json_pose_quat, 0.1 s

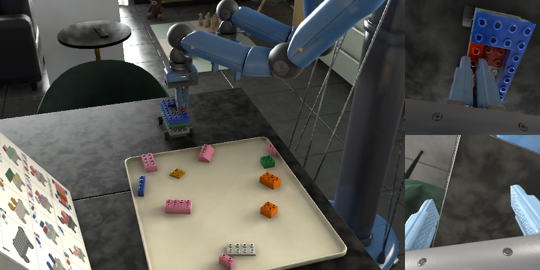R 282 -328 839, 1 -1 -100, -50 87 -1, 94. L 485 -137 839, 1 0 -100, 100 2 1, 8. Base. Camera 747 1131 1542, -21 -82 -53, -97 26 -1
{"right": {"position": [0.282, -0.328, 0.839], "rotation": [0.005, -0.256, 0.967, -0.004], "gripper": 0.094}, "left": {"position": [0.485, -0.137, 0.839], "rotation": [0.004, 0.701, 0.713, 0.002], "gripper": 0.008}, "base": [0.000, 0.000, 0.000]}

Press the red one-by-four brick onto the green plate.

{"right": {"position": [0.283, -0.328, 0.839]}, "left": {"position": [0.485, -0.137, 0.838], "rotation": [0.000, 0.702, 0.712, 0.000], "gripper": 0.000}}
